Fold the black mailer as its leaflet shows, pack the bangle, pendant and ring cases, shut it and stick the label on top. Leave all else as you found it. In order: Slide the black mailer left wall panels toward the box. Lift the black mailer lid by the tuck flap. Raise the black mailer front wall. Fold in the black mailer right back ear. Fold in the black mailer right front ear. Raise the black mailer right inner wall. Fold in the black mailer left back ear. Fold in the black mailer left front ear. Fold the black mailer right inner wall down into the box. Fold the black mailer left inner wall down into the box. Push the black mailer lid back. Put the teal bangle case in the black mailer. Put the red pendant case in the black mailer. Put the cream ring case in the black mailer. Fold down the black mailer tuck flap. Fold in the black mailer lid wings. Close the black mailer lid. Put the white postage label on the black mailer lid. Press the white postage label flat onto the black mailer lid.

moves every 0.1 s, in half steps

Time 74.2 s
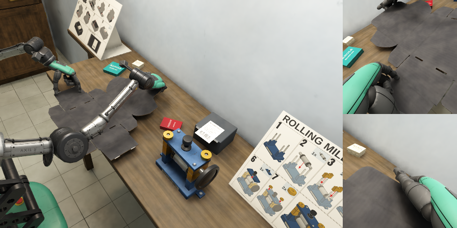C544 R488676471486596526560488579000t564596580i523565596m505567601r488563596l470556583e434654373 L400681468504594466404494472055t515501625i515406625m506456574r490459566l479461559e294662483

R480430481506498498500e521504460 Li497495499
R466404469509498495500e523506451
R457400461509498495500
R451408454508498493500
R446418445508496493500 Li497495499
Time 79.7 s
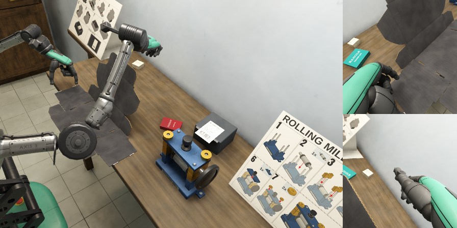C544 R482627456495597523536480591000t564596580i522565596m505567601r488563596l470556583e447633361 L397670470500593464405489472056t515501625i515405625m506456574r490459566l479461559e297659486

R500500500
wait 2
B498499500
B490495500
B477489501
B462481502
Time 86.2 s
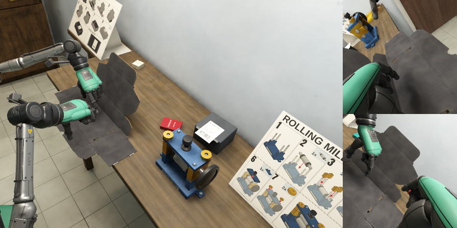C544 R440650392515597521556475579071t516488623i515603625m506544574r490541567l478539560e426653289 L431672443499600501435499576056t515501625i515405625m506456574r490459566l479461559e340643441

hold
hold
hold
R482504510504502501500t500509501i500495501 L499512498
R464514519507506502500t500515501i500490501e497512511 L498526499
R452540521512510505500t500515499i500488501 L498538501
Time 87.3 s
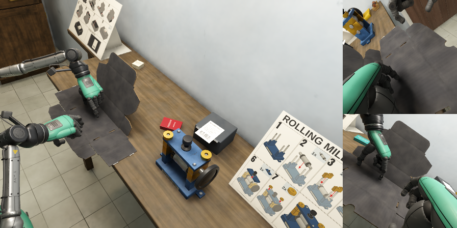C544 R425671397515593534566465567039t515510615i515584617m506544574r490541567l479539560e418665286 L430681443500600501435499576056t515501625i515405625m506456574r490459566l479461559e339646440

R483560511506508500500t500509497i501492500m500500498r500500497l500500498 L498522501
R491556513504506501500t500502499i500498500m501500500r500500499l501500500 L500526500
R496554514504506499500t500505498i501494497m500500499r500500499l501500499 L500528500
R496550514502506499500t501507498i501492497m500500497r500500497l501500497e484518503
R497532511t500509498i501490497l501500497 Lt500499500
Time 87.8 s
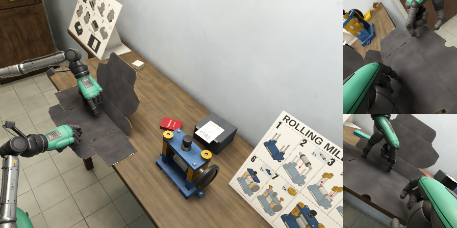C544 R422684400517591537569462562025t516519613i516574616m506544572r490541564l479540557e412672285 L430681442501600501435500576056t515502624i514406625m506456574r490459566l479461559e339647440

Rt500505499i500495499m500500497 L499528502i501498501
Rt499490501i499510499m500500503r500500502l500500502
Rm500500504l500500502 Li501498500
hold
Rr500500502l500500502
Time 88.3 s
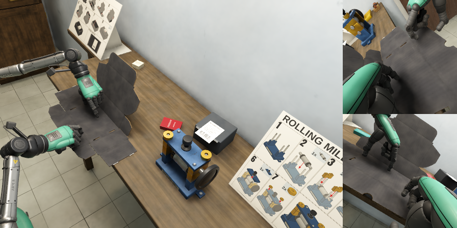C544 R422685400517592537569463562036t515512613i515582614m506544574r490540565l479539558e412672285 L430681442501600500435501576056t515502624i515406626m506456574r490459566l479461559e339647440

Rt499499500
R507502504t500499500
Lt501499500
Li502498499
Lt501498500i502497499
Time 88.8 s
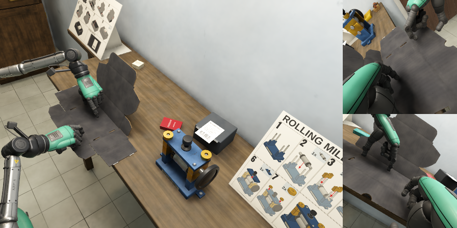C544 R423685401517592537569463562038t515510613i515583614m506544574r490540566l478539559e412672286 L431681442501600501435500576056t515502624i515405625m506456574r490459566l479461559e339647440

hold
hold
R515498514 L498532501
R527496527 L500534500499500504500i501498501
R530486531 Lt500498501
R524478524
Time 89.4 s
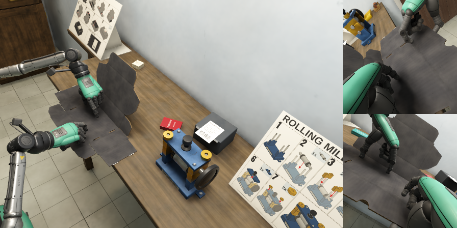C544 R426684404517592536569463562039t515509614i515583614m506544574r490540566l478539559e413672289 L431681442501600500435501576056t515502624i515406626m506456574r490459566l479461559e339647440

R520466517t500501500 L498536501501500504500
R517460514t500502499
R519456515t500503499 Lt500497500
R525458520 Li501496499
R530462524502500499500t500504499
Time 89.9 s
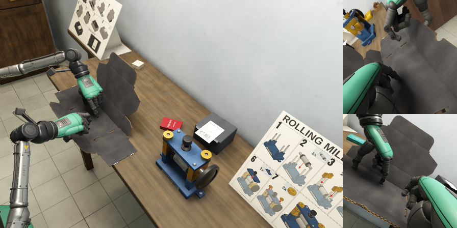C544 R430675408517591537569462562040t515509614i515583614m506544574r490540566l478539559e416670295 L431681442501600500434501575056t515502624i515405626m506456574r490459566l479461559e339647440

R535468527 Lt500497501
R538478530503502497500e514488525
R541486532505502496500t500504498
R541496532507502494500t500504498 Lt501497501
R541502532507502494500
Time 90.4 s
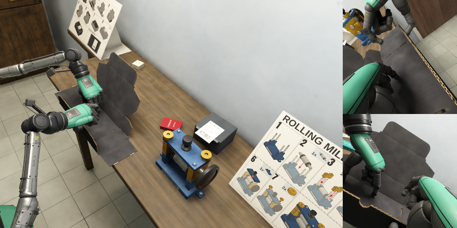C544 R438670414520590540568458560038t515510613i515583614m506544574r490540566l478539559e418668301 L430681442501600501434500575056t515502625i515405625m506456574r490459566l479461559e339647440

R539514532505502494500 Lt501497500i502497499
R538524530
R536536529500500500500
R530534524 Li502497500
R513518509 Lt501496501
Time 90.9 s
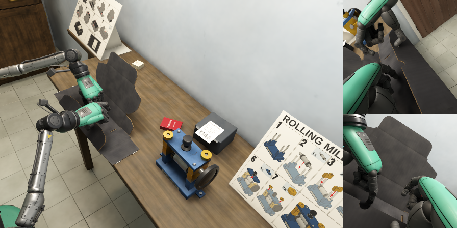C544 R445673420522588541568456559035t515513611i515583614m506544574r490540566l478539559e418669305 L431681442501600501434500575058t514503624i514402624m506456574r490459566l479461559e339647440

R496500495t500501502 Li503500501
R483488486t500499503 Lt503495501i503501501
R475484478 Li503502501
R469488474t501496502e501498477 Li502502501
R469494472499500502500 Lt502494501i502503501
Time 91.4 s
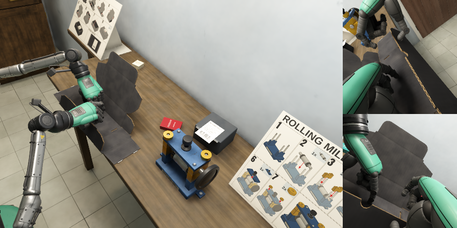C544 R440669416522588541568455559036t515512614i515583614m506544574r490540566l478539559e418669302 L431681442501600501434500575059t515503624i515402625m506456574r490459566l479461559e339647440

R470498469495498506500t500498501 Li502504502
R473496464494496508500t500499500
R484484453493492511500 Li502505501
R502470443492490515500t500500499 Li502505501
R533470442492488523500 Lt502493501i502506501
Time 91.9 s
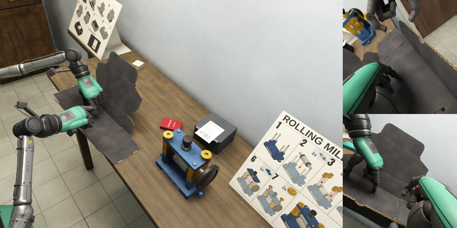C544 R434666405514591538568463563038t515510614i515583614m506544574r490540566l478539559e419666293 L431681442501600501434500575058t515503624i515402625m506456574r490459566l479461559e339647440

R559478447494488529500
R582488453496490535500 Li502507501
R584494460498492534500
R558498478499496523500e509476483 Lt502492501i502508501
R525500494
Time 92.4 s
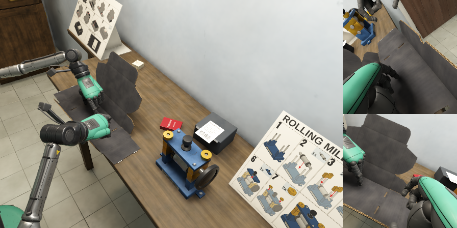C544 R449662393488593536570482569038t515510613i515583614m506544574r490540566l478539559e423657283 L431681442501600501434500575059t515503624i515403625m506456574r490459566l479461559e339647440

R505502503 Lt502491502i501508502
Lt502490502i501509502
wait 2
Lt502490501i502510501
R501506504 Lt502489501
hold
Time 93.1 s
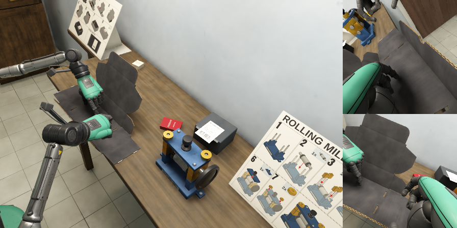C544 R449662393488593536570483569038t515510613i515583614m506544574r490540566l478539559e423657283 L431681442501600501434500576059t515503624i515403625m506456574r490459566l479461559e339647440

Li502511501
Lt503488501i502511502
Li502512502
Lt503487501
R523516506498498509500t500498504i500503504 Li502513502
R559540509495494525500 L497536503
R587558518493492533500 L497538503t503487501i502514502
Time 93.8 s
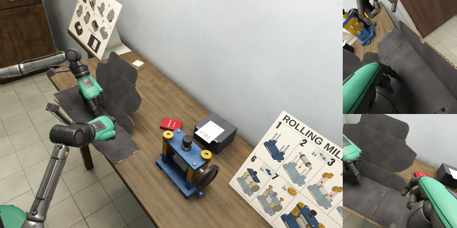C544 R454665394481592534570488571041t515509616i515585618m506544574r490540566l478539559e423657285 L431681442501600501435500576059t515503624i515403625m506456574r490459566l479461559e339647440

R595562530495492531500 Lt503486501
R589556546496494522500 Li502515502
R582550565
R549542573499500504500 Lt503485502
R496536570 Lt503484502i502516502
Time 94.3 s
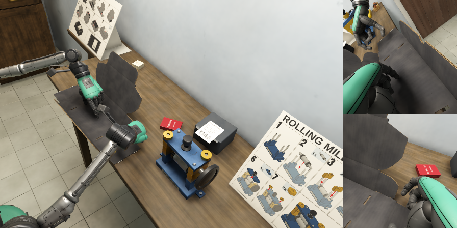C544 R473677405464588530567502574041t515509617i515586618m506544574r490540566l478539560e426656306 L431681442501600501435500576059t515504624i515403625m506456574r490459566l479461559e339647440

R461524545 Lt502484502
R455514511 Lt502483502
R464506484 Li501517502
R464504477
R465504488i500498500
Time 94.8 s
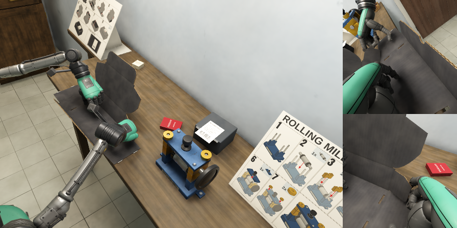C544 R463680407465588531568502573042t515509617i515587618m506544574r490540566l478539560e424660303 L431681442501600501435500576059t515504624i515404625m506456574r490459566l479461559e339647440

R463502503 Lt502482502i502517502
R463504517i500497500
R463504530 Li502518501
R463504538
R465504542
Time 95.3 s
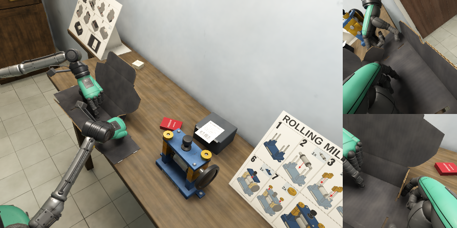C544 R453680411464588531568502574041t515509617i515584618m506544574r490540566l478539560e422662303 L431681442501600501435500576057t515503625i515405625m506456574r490459566l479461559e339647440

R487504519 Lt502482501
R522502477501500498500
R550500443503504495500 Lt502484500
R553498434506510492500i500501500e502494430 Lt502485500
R540494440509516487500
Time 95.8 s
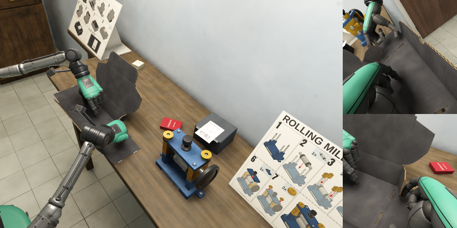C544 R457680405468589534570498571040t515509617i515584618m506544574r490540566l478539560e422662297 L431681442501600500435501576054t515500624i516407625m506456574r490459566l479461559e339647440

R528494446510520484500i500501500 Lt503486501i502513502
R505494448510518484500i500501500 Lt503488501i501512502
R481498445507512489500 Li501511502
R461504468503506495500 Lt502491501i500510501
R455510516 Lt502492501i500509501
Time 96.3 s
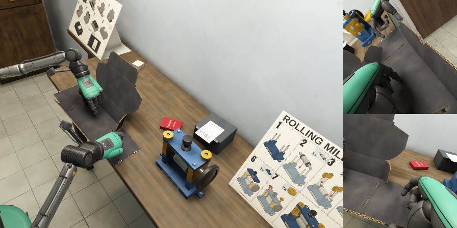C544 R456678391483589543577485561041t515509617i515585618m506544574r490540566l478539560e418662278 L431681442501600500435501576048t515496625i516409627m506456574r490459566l479461559e339647440

R471512550 Lt503494501i501508500
R504510555495498506500 Lt503496501i501506500
R528510546493496506500 Lt503497501i501505500
R532508543492494509500 Lt502498500i500505500
R518506547492494509500 Lt502499500i500503500
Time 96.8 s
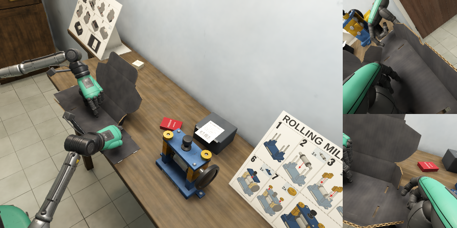C544 R456680402479589540576490564042t515508618i515585618m506544574r490540566l478539560e420664290 L431681442501600501435500576048t515496625i516410626m506456574r490459566l479461559e339647440

R500506548492496509500 Lt502500500i500502500
R485508548493496506500 Lt502501500i500501500
R474508547493496506500 Lt502502500
R470506547495496506500 Lt502503500i500500501
R468506545495498504500t502499500 Lt502504500i500499501
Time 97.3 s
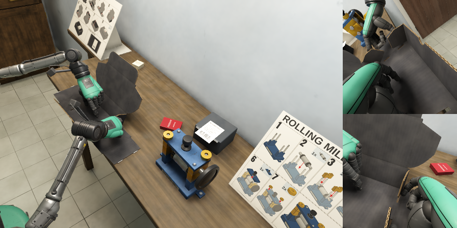C544 R451680412472590534574498567041t514509617i515585618m506544574r490540566l478539560e422664302 L431681442501600501435500576048t515496625i515410626m506456574r490459566l479461559e339647440

R469508543497498503500 Lt502505499i500498500
R467508543497498503500 Lt502506499i500497499
R487506520500500500500t502499500 Lt502508499i500496499
R522502483503504497500 Lt502509500i500495500
R552500449507506494500 Li500494500
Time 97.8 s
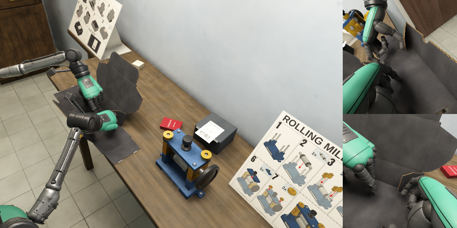C544 R447680417472590533574498567041t516508617i515585618m506544574r490540566l478539560e421665307 L431681442501600500435500576048t515496625i515409626m506456574r490459566l479461559e339647440

R563500437507506494500e505492432 Lt502511499
R550500450505504494500 Lt502512498i499492498
R528500475503502497500t499500500 Lt501508498
hold
Lt501506499
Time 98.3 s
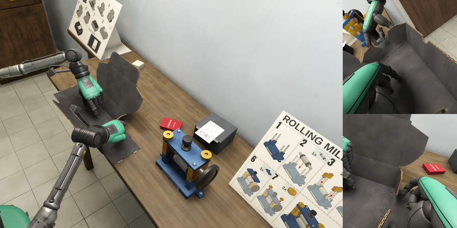C544 R456680407476589538576492565042t515508617i515585618m506544574r490540566l478539560e421664296 L431681442501600500435500576057t516502624i515405625m506456574r490459566l479461559e339647440

R506504505 Li500497500
hold
hold
R524504516492488507500t500503496i500497496 L496534507
R542502527484478515500t500504500i500497500 L496528507
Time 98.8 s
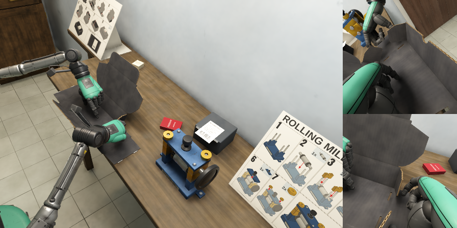C544 R457680408475590536574494567040t515509617i515584617m506544574r490540566l478539560e422663298 L431681442501600500435500576056t515502624i515405625m506456574r490459566l479461559e339647440

R553498536480470518500t501509499i501491499m500500498r500500498l501500498 L498522507t501506500
R545500532480472518500t500501500i500499500m500499500r501500500l501500500 L498518507
R527508519489482512500t501505498i501495498m500500498r500500498l500500499 L497516505
R508520506495492504500t500508498i501493497m500500497r500500497l500500497 L495516506t499506499
R499530498i501491498m500500497l500500497 Li499499500
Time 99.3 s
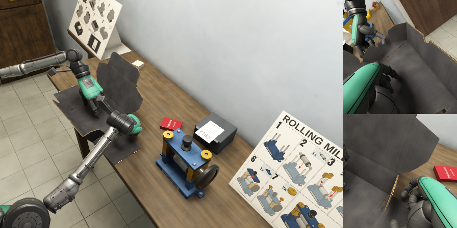C544 R465681412459589519560511579028t516517615i516576615m506544572r490540564l479539558e426654315 L431681442500600501435500576056t516501625i515403625m506456574r490459566l479461559e339647440

R499528498t499494499i499507499m500500502r500500502l500500502 Li499500500
R500522500i499510500r500500502l500499502 Lt499507498
Rm500500503r500500502l500500502
Ri499510501r500500501l500500501 Lt499507498i500501500
Ri498510502
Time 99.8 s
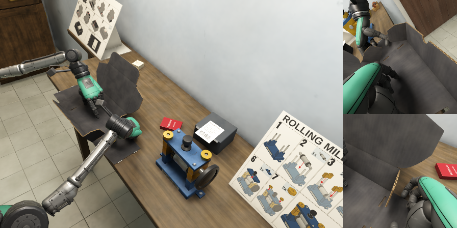C544 R465684412460590519560511579035t515511614i516580613m506543574r490540565l478539559e426656314 L431681442500600501435500576057t515501625i514403625m506456574r490459566l479461559e339647440

Ri499506501 Li501502500
R498506499499502502500
R494506495499504502500 L498514507i501502500
R491506490498506501500i499505502 L498512507501502502500i501503500
R488508489498508501500 L498510507501504502500i501503501
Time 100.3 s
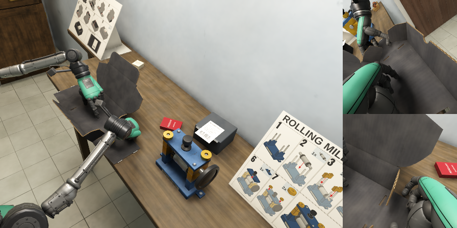C544 R464683411460589520562510578039t515511614i515585614m506543574r490540566l478539559e425657312 L431681442500600500435500576059t516504624i515403625m506456574r490459566l479461559e339647440

R488508487498508501500i499501501 Lt498504499i500504501
R488510487499508502500i499498501 L499506502501504502500t500497501
R487510485497506503500i499496501 L501504502t500495501i500507502
R487510485497506503500i499495501 L501504502502504501500t501494501
R493510490497506503500i499493500 Li500507501
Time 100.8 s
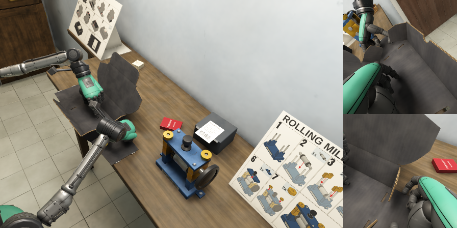C544 R461683409461589523566510574040t515511614i515588615m506543574r490540566l478539559e425659307 L431681442500600500437500578058t515503624i515404626m506456574r490459566l479461559e340646439

R504508501i499493500 L499508502
R512498505i499493500 L501512504
R510486505i499495500 L501516504i500505501
R505474503i500497499 L499522502
R501466502i500501499 L499526502t499499500
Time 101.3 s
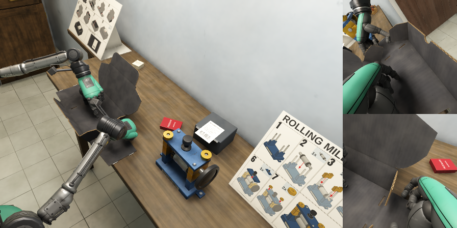C544 R462680409461589523568511573036t515511614i515580615m506543574r490540566l478539559e425657308 L431681442501600500438501578056t516503624i515406626m506456574r490459566l479461559e340646439

R501474502 L499528504
R502488501i500503500 L499530504
Li500503500
hold
Lt499497501
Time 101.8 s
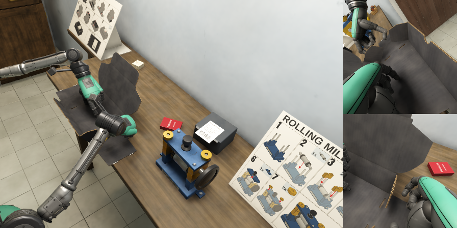C544 R462677409461589523568511573038t515511614i515583614m506543574r490540566l478539559e426656309 L431681442501600500438501578057t515503624i515406625m506456574r490459566l479461559e340646439

R502502499499500498500
R500500479504496486500 L499532504t499496501i500502501
R499500454511490474500 L497534505501500504500
R499500440515488466500 L497536505
R496498439514488464500 Lt499496500
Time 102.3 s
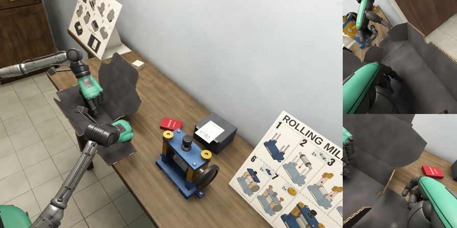C544 R462676400476593528564493577038t515511614i515583614m506543574r490540566l478539559e425659297 L431681442501600500438501579056t515503624i515406626m506456574r490459566l479461559e340646439

R497498440514488464500 Li500501500
R497500440515488466500e478490398
R497502440513486467500 Lt499495501
R497504442511486467500
R498516452508482471500
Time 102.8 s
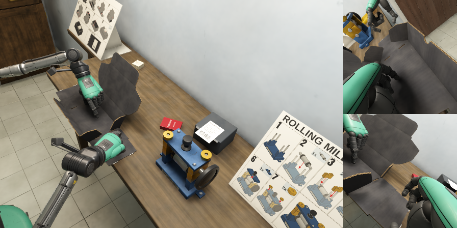C544 R461675384502593537549467581038t515511614i515583614m506543574r490540566l478539559e419656272 L431681442501600500438501579056t515502624i515406625m506456574r490459566l479461559e340646439

R500530465505478474500
R504550480497474476500 Lt499495501
R507560494492472479500 Li501501501
R505546515492480488500
R502520535 Lt499494500i501500500
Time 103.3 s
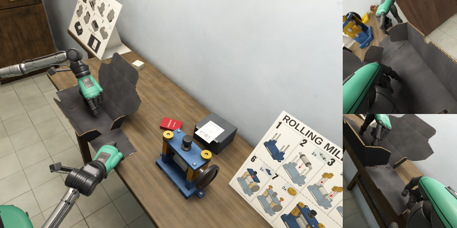C544 R461685382510593536526462589038t515511614i515583614m506543574r490540566l478539559e416654266 L431681442501600500438501578056t515502625i515405626m506456574r490459566l479461559e340646439

R501504546
R502500543
R504490528
R506476513498498501500
R505460509500490500500
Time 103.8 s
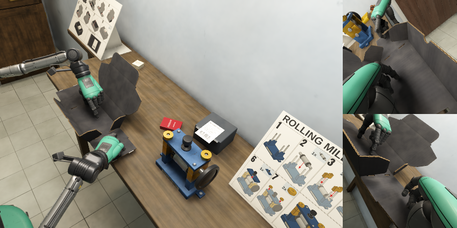C544 R461682388510593536525463590038t515511614i515583614m506543574r490540566l478539559e418658273 L431681442501600500438500578056t515502624i515405625m506456574r490459566l479461559e340646439

R504452513501484502500
R499446519501480502500 Lt499494501
R495442525500482500500
R490442530500488500500
R489444534501498502500
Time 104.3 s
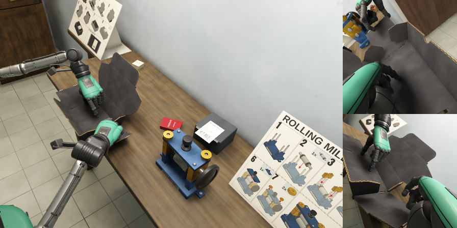C544 R459667393505593537513462592038t515510614i515583614m506543574r490540566l478539559e422655279 L431681442501600501438500578056t515502624i515405625m506456574r490459566l479461559e340646439

R489452534501510504500 Lt499494501
R493460531505520503500t501502499
R493470527507528502500 Li501501501
R497476524511532503500
R499480523512534505500 Lt499494501
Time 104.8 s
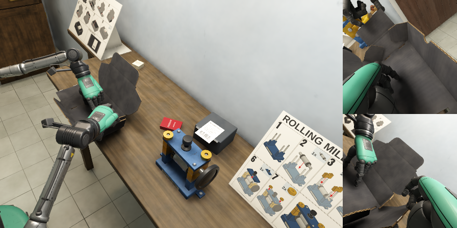C544 R456658400511590541532457585037t515511613i515583614m506543574r490540566l478539559e424655283 L431681442501600500438500578056t515502624i515405626m506456574r490459566l479461559e340646439

R501484523512536507500
R502488520511538507500
R501492518509538510500 Li500501500
R499494519505536511500
R497494524504534513500
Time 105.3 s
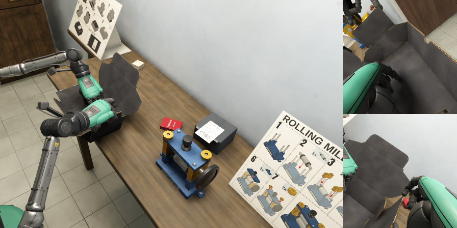C544 R455654404518588544559455567037t515511613i515583614m506543574r490540566l478539559e422661290 L431681442501600500438500578056t515502624i515405625m506456574r490459566l479461559e340646439

R489496533502532514500t500500501
R482498543503528516500
R472502552502524520500
R470504553503518524500
R485490534500508527500t501500500
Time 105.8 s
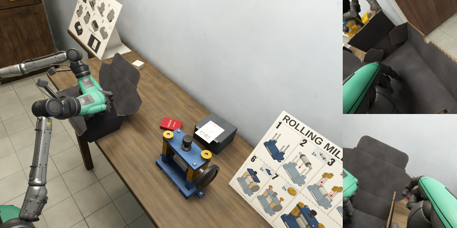C544 R449653414512589543578464552037t514511614i515583614m506543574r490540566l478539559e421665307 L431681442501600500438500578056t515502624i515405625m506456574r490459566l479461559e340646439

R511474507498498530500
R536474473500490529500e517476487
R553486449504486528500
R569496429506484525500
R573500422507484523500
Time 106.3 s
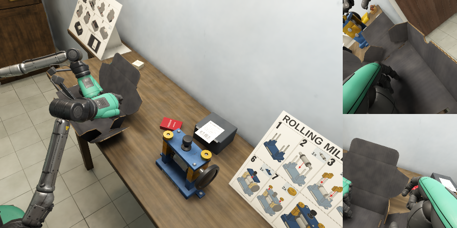C544 R458648404487588545579482559037t515511614i515583614m506543574r490540566l478539559e424661304 L431681442501600501438500578056t515502625i515405625m506456574r490459566l479461559e340646439

R575502421507484523500 L501536504
R570502427506486521500
R548502452504490513500
Lt498494501
hold
